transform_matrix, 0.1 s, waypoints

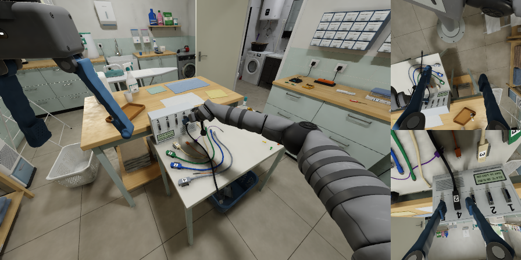R 781 41 163, 65 40 -65, -52 86 0, 52. L 282 190 473, 0 0 -100, -14 99 0, 124. Camera 106 0 619, 79 0 -62, 0 -100 0
right matrix: -0.553 -0.517 0.653 0.781 -0.333 0.856 0.395 0.041 -0.764 0.001 -0.646 0.163; gripper: 0.052
left matrix: -0.989 -0.145 0.000 0.282 -0.145 0.989 0.000 0.190 0.000 0.000 -1.000 0.473; gripper: 0.124

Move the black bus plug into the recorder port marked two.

right matrix: -0.552 -0.517 0.654 0.781 -0.333 0.856 0.395 0.041 -0.764 0.000 -0.645 0.163
